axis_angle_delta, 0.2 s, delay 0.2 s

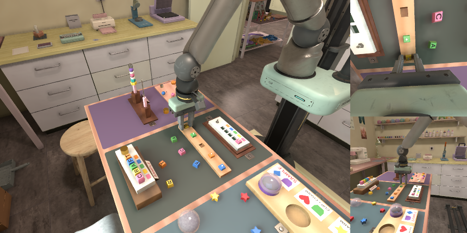R 585 -11 24, 0 0 -100, 100 0 0, 28. Camera 859 415 495, -36 -67 -65, -87 49 -2

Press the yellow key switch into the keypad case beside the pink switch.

position: 0.0 0.0 0.1; gripper: 0.0
